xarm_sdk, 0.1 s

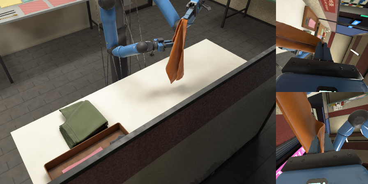R 471 11 380, 38 92 -9, -92 38 0, 19. L 537 35 574, 18 -92 -34, 7 -34 94, 6. Base. Camera 1312 -1109 1246, -52 50 -69, 69 72 0
right.set_servo_cartesian([471.4, 10.7, 380.3, -179.4, 85.1, -111.9])
right.set_gripper_position(176)
left.set_servo_cartesian([536.6, 35.3, 574.2, 110.0, 0.1, 10.8])
left.set_gripper_position(55)
base.move(0.0, 0.0, 0.0)

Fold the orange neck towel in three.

right.set_servo_cartesian([474.5, 9.4, 381.0, -179.4, 85.1, -111.9])
right.set_gripper_position(1)
left.set_servo_cartesian([536.6, 35.3, 574.3, 109.9, 0.1, 10.8])
left.set_gripper_position(68)
base.move(0.0, -0.1, 0.0)
